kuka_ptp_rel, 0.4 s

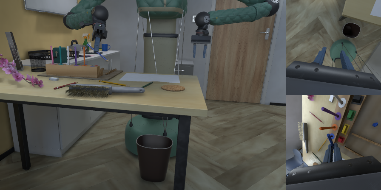R joints 21 45 -44 115 26 -72 109, 700 -238 877, 50 7 -87, -74 -50 -46, 6. L joints 8 64 -53 134 41 -82 63, 383 291 842, 0 0 -100, 0 -100 0, 46. Torso joints 858. Base. Camera 1739 190 958, -95 -17 -27, -18 98 2

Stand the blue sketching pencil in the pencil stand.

R: PTP_REL {A1 5.29, A2 -1.15, A3 -9.81, A4 0.70, A5 -20.49, A6 -7.52, A7 -7.41}
R: GRIP(0.4)
